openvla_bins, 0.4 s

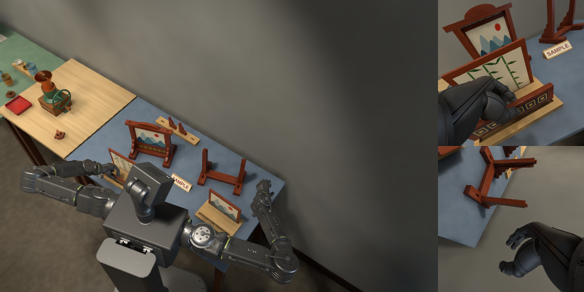R 237 203 1711, 65 11 75, -46 -72 51, 31, tips 12 17 104, 20 61 105, 5 61 105, -8 34 56, -18 32 50. L -534 162 1901, 26 70 66, -51 68 -52, 4, tips 13 -31 104, 20 -47 105, 5 -48 105, -8 -34 49, -18 -33 45. Base. Camera 2523, 4 -59 -81

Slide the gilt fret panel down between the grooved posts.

128 128 128 128 128 128 98 128 128 128 128 128 128 128 128 128 128 128 128 128 128 128 128 127 126 128 128 128 0 128 128 128 128 128 128 128 128 128 128 127 127 128 127 128 128 128 128
